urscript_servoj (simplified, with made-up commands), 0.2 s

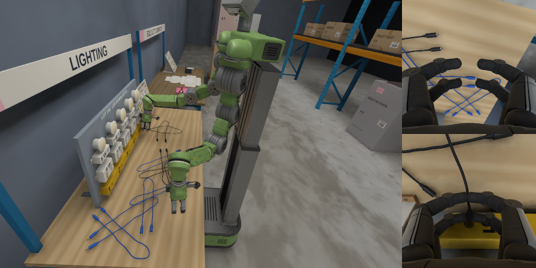R joints 4 9 39 37 154 91 56, 589 -230 840, 14 1 -99, -5 100 0, 0, tips 19 -7 133, 18 5 132, -18 11 130, -18 -11 130. L joints 57 -12 29 93 57 -144 -79, 272 489 918, 0 -1 -100, -17 98 -1, 22, tips 18 19 130, 18 -19 131, -18 -19 131, -18 19 131. Torso joints 823. Base. Camera 239 1014 1636, -5 -84 -54, -100 0 10
right: servoj([0.0717, 0.1552, 0.6723, 0.6422, 2.6869, 1.5881, 0.9747])
right: rq_move(255)
right: set_thumb([0.019, -0.007, 0.133])
right: set_index([0.018, 0.005, 0.132])
right: set_middle([-0.018, 0.011, 0.130])
right: set_ring([-0.018, -0.011, 0.130])
left: servoj([0.9925, -0.2071, 0.5141, 1.6275, 1.0033, -2.5199, -1.3865])
left: rq_move(211)
left: set_thumb([0.018, 0.019, 0.130])
left: set_index([0.018, -0.019, 0.131])
left: set_middle([-0.018, -0.019, 0.131])
left: set_ring([-0.018, 0.019, 0.131])
set_torso([0.823])
set_base([0.000, 0.000, 0.0000])

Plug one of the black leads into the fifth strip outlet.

right: servoj([0.0703, 0.1612, 0.6660, 0.6390, 2.6888, 1.5814, 0.9778])
right: set_thumb([0.019, -0.003, 0.126])
right: set_index([0.018, -0.003, 0.123])
right: set_middle([-0.018, 0.002, 0.124])
right: set_ring([-0.018, -0.002, 0.124])
left: rq_move(210)
left: set_index([0.018, -0.020, 0.131])
left: set_middle([-0.018, -0.020, 0.131])
set_base([0.000, 0.000, -0.0003])
